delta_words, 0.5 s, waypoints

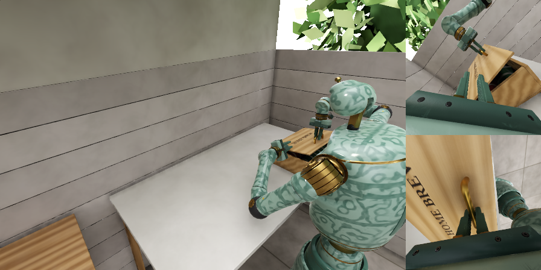R 691 637 1182, -9 98 -18, 60 -9 -79, 12. L 471 616 1072, 79 2 61, 29 87 -40, 19. Base. Camera 827, -2 44 90, 100 5 0

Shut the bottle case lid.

R right 2 down 14 near 2 tipaway 2 tipleft 1 close 12 L right 0 tipaway 0 B500500500
